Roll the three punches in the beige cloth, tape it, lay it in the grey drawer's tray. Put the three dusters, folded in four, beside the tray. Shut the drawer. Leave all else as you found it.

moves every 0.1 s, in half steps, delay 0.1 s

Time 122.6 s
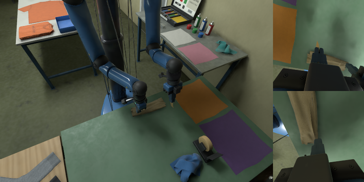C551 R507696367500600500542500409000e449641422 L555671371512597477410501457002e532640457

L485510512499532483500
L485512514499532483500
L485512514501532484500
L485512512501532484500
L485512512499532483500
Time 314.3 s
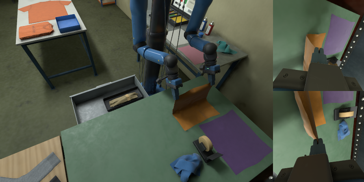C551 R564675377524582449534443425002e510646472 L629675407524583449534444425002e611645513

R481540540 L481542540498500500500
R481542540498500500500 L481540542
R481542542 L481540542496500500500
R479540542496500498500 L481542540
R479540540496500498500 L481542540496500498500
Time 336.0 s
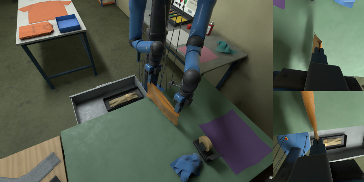C551 R526671408490598480415482450003e502645487 L560672353491598482415483450003e591619439

R499516512500518502500 L472514485500518502500
R516526516500510504500 L500522498498510504500
R532532518497504508500 L527532511495504507500
R538536520495502509500 L540538517493500511500
R538536520495502511500 L542536517492500513500
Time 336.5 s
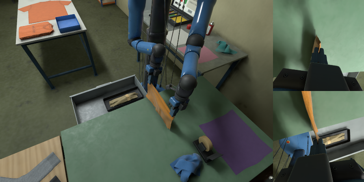C551 R528677411485597481410479462003e500645489 L555678351486597483410480461003e590616437

R538536520494502513500 L542536517492502513500
R536536518494500513500 L540536517492502513500
R536538518494500513500 L538536516492500513500
R536538520494502513500 L538536516492500513500
R538536520494502513500 L540536517492500513500
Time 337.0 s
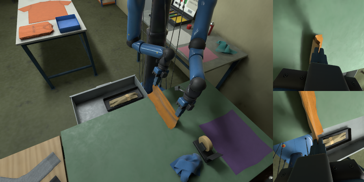C551 R538687416473593475413465465003e498645486 L566688356473594477413467464003e600628447

R538536518494502513500 L540536517492502515500
R536536518494502513500 L538536516492502515500
R536536520494500513500 L538536516492500513500
R538538520494500513500 L538536516492500513500
R536538518494502515500 L538536516492500513500
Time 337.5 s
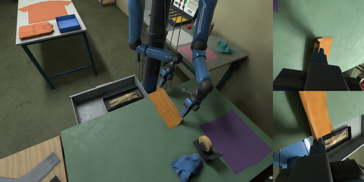C551 R548697421461587470418452469003e502646479 L576698361461588472418453468003e607634456

R538536518494502515500 L538536516492502513500
R538534520494502513500 L538532516492502513500
R532526518497502510500 L533526514495500511500
R523516513497500508500 L523516509495500509500
R511508507 L511508505
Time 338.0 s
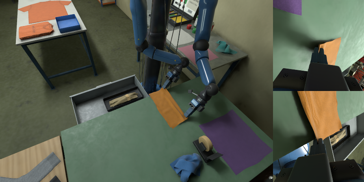C551 R558706425449579466424440473003e514645474 L586707365450580468424441472003e613637461

hold
hold
L500498498
hold
R502500504 L502500502
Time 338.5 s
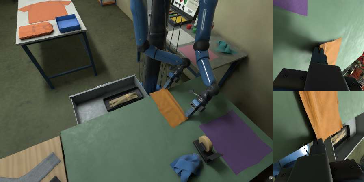C551 R559708426448578465425439474003e516645473 L588708366448579467425439473003e614637461

R501500508 L501500506
R500500514 L499498510
R500500516 L499498512
R500500516 L499498512
R500500516 L501498512
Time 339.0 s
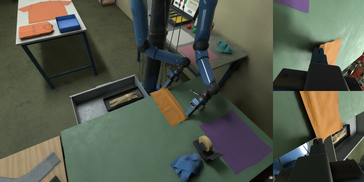C551 R559708428448578465425439474003e516645474 L588708368448579467425439473003e614638464

R501500512 L501498508
R501500508502502500500 L501500506498498502500
hold
hold
hold
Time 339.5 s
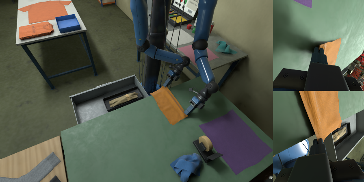C551 R560708431448578466425439474003e516645474 L588708371448578466426439472003e614639467

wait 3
R500500500500500500511 L500498498500500500511
hold
hold
L500500500
hold
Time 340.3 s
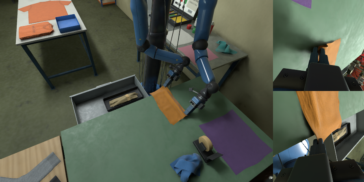C551 R560708431448578466425439474005e516645474 L588708370447578467426439472014e614639467

hold
R500500500
hold
R502498502 L500500502500500498500
R507496505503500494500 L506498505503500492500
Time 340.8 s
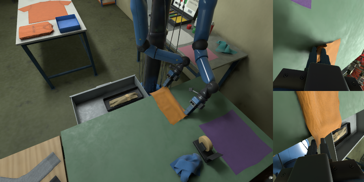C551 R560708431448578466425439474014e516645474 L588708370448578466426439472014e614639467

R513492508506498487500 L513492508508500487500
R515486508508494481500 L519484508510498481500
R515476506511492475500 L523474511511494475500
R504466498511488475500 L521464508513488475500
R495458491511486477500 L518458504513486475500
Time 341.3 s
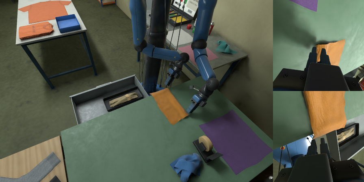C551 R563704432463588470418454466014e511646476 L592703373463588471418454466014e613640468

R491458487510484481500 L516458504509488477500
R493464487508482485500 L513464508506496479500
R496478483501482494500 L509478513502508480500
R498488480496482502508 L504490515496520481508
R500494480494482503500 L504496519494526483500
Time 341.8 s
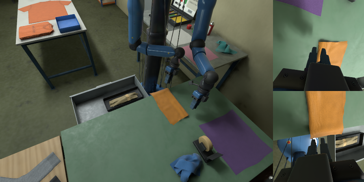C551 R561695429480593471420467450014e501646479 L596695375482595475411474462014e610640469

R500494482494482503516 L502494518494526483516
R498492482493480505500 L502494516494526483500
R498492480493480505523 L502494518494524481507
R500494480494482503500 L500494516494524481500
R500494480494482503508 L500494516494526483508
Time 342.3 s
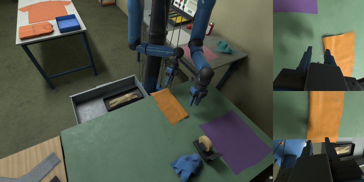C551 R561693423482591462431461439037e500646480 L597693380492596472402488486037e609642475

R500492480494482503500 L502494516494526483500
R500492482494482503500 L504494519494524483500
R500492482494482503500 L502494516494524483500
R498492482494482503500 L502492516494526483500
R500492480493480505500 L502492516494526483500
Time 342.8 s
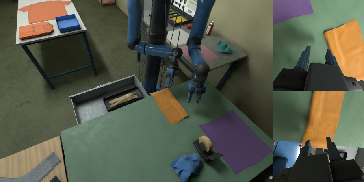C551 R561691418487588454444455430045e499645481 L597692384500595467401504511045e609644481

R500494480493480505500 L502494516494524483500
R500494480496482504500 L502494516492524481500
R500492482496482504500 L502494516492524483500
R500492482494482503500 L500492516494524483500
R500492482494482503500 L502492516494526483500
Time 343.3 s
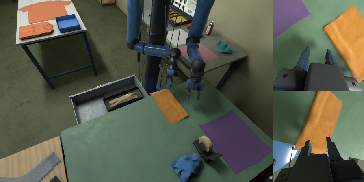C551 R561689412492585448459450424045e497645482 L598690389507591460408521533045e609645489

R500492480494482503500 L500492514494526483500
R500492480494480503500 L500494516494524481500
R500494482494480503500 L500492516494524481500
R500494482494482503500 L502494516494524483500
R500492482494482503500 L502492516494524483500
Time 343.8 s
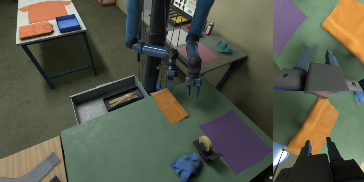C551 R561688407499582442475444421045e495645484 L598688393512587453423538551045e611646497

R502492482494482503500 L500492516494526483500
R502492482494482503500 L500492516494526483500
R500492482494482503500 L500492514494524483500
R500492482494482503500 L500492514494524483500
R502494482493480505500 L500494516494526483500
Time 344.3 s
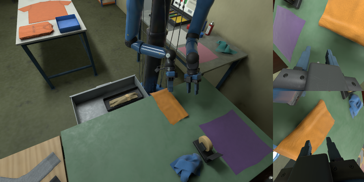C551 R561686402507578438491439421045e494644486 L598685397513582445445553565045e613646505

R502494482493480505500 L500492516492526483500
R500492482494482503500 L500492516492524483500
R500492482494482503500 L500492516494524481500
R500494484494482503500 L498494516494524483500
R501494488496486504500 L499494512495520487500
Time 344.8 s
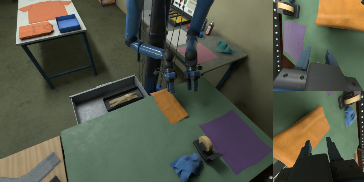C551 R562684397515575436508434425045e494644488 L598684402512576436471564571045e616645514

R501496490498490502500 L499496508497512492500
L502498504498506496500
hold
hold
hold
B495499503
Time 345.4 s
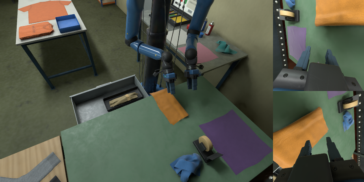C551 R562683395518574436513433427045e494644489 L598683403511574434481567572045e617644518

B485496511
B470492521
B457489529
B449486535
B445485539
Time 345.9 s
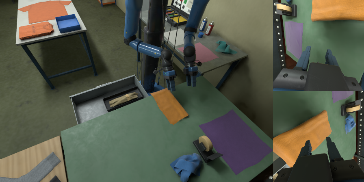C551 R564684405522575437517434427045e490644496 L600684415514575435476566571045e611644532

B445485539
R499500496 B451486535
B461488528
B474492520
B488497510
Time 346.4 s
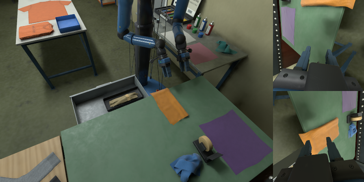C551 R561682434530574440527433431045e478644512 L596682449523574437467567566045e593644564

L504504493 B497497502
B498490499
B495479500
B492469500
B489461500
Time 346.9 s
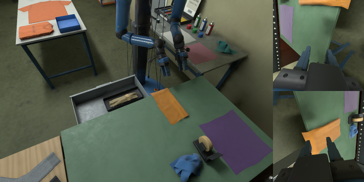C551 R559683435531575441528434431045e472644513 L593683450524574438466567566045e586644566

B487457500
B487456500
B489458500
B491462500
B492469500
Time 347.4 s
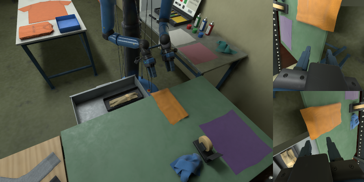C551 R533683431532574441528433431045e448644509 L567682447525574437466567566045e563644563

B494477500
B496486500
hold
hold
hold
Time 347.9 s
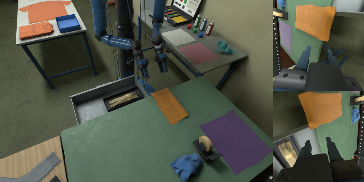C551 R522683429532574441528433431045e437644507 L556683445525574438466567566045e552644561

hold
hold
hold
hold
hold
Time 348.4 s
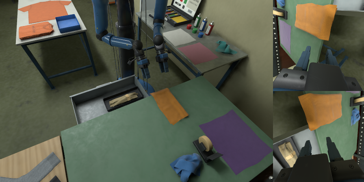C551 R523683429531574441528433431045e438644507 L557683445524574437466567566045e552644561

hold
hold
R505510497496500499503 L503510497496500499500
R506520494491500495505 L501520492491500495505
R509532491485502493500 L501532490487498494500
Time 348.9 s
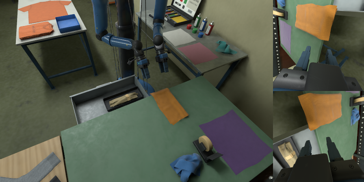C551 R523684429532573440528432432045e437644507 L557684444525573437466568565045e552644561

R514540490482502492508 L503540486484498492508
R518544489482500492500 L504544487480498491500
R518544489482500492503 L504544487480500491511
R518544489480500491500 L504546487482500492500
R516544491480500491504 L503544484482498492503
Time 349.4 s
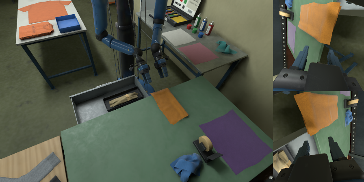C551 R527695426536561429522421443056e438644506 L558694441531560426471580553056e553644561

R516544491480502489500 L503542486480498491500
R516544489482502490500 L503542486482500492500
R515546486484500492500 L504546487484500492500
R511544485485500493500 L508544484485498493500
R511538479489500494500 L509540480489500496500
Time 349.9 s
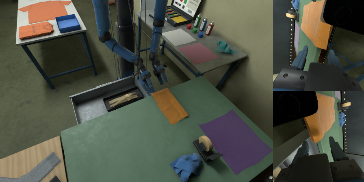C551 R532707423539544419514410458060e445645502 L559707437535544418477590538059e552645555

R513530473493500496500 L511530474491500497500
R517518461 L516518465
R519506456 L520506458
R517502461 L518500464
R513502473 L513500473
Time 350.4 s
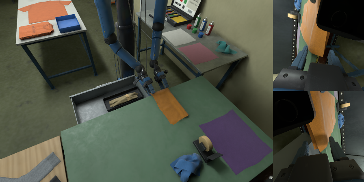C551 R536714414541537417511407464060e456646496 L563714428537537415480593532059e550646543

R506498487 L506500487
L501498496
hold
R500500500
hold
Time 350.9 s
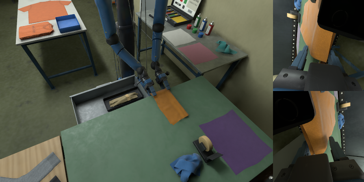C551 R538714411541538417511408464060e459645494 L565714425537538415480592532059e550646540

hold
hold
hold
R497494501 L499494502
R497488501 L497490501
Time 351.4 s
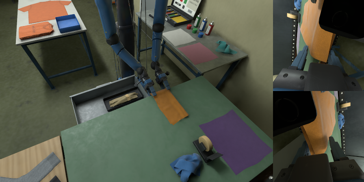C551 R538715410541538417511408464060e459645494 L565714425537538415480592532059e549646540

R497488501 L497488501
R497490503498500499497 L497488501498500499497
R496490507 L497488503
R495490509 L497490508
R495490509 L497490509
